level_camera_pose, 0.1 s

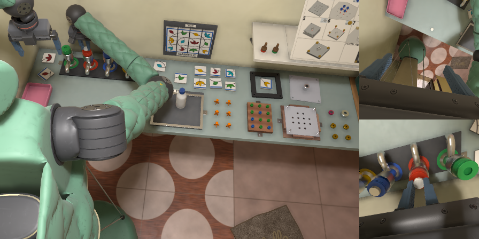R -388 1254 1075, 0 100 0, -100 0 7, 20. L -407 853 707, 0 100 0, 99 0 11, 110. Camera 2200, 5 88 48, 100 -6 0
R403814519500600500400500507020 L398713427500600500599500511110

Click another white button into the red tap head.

R403815519500600500400500507011
